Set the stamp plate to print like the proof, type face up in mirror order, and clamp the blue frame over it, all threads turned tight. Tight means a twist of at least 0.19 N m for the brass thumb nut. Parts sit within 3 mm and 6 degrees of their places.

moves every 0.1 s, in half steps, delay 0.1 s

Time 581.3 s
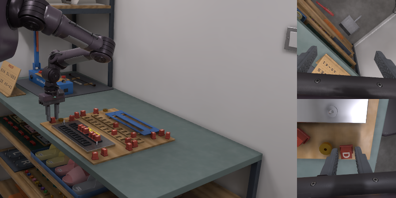C517 R396661661501600500429501429031e457568627 L276578704500600500401500513110e235490643

hold
hold
hold
hold
R501472499
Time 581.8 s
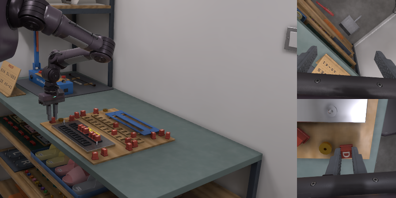C517 R395660661501600500429500429019e456568627 L276578704500600500401500513110e235490643

R503446497e511470512
R512440489500502500500e519452513
R525446480e527446497
R549462465500504500500e538452464
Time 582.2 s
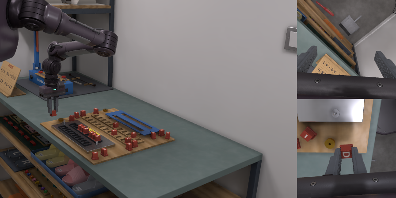C517 R397650660501600500429501430019e459561628 L275578704500600500401500513110e235490643

R571480451500506500500e548454431
R587492442499508501500
R593496439499508501500
R587500442500506500500
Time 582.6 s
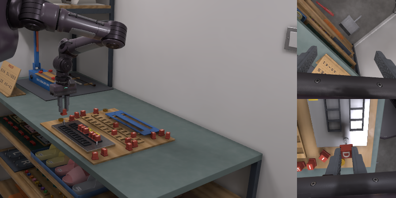C517 R413646649500600500425500433019e469550614 L276578704500600500401500513110e235490643

R577502448501506499500
R555506462
R531514478500504500500
R515524490
